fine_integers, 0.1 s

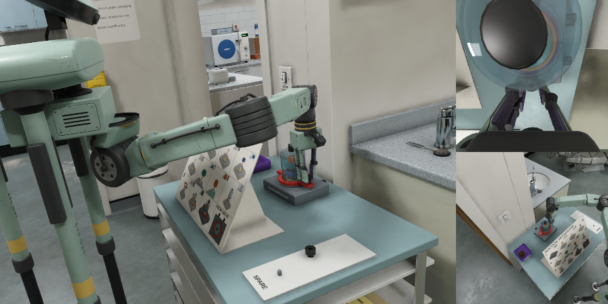R 754 110 87, 0 0 -100, 98 22 0, 24. Base. Camera 370 -918 547, 13 94 -32, 98 -18 -12
75425,11019,8660,-19582,-24529,-14,2355,0,0,0

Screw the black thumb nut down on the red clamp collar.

75446,11143,8665,-20530,-23742,-15,3901,-2,19,2
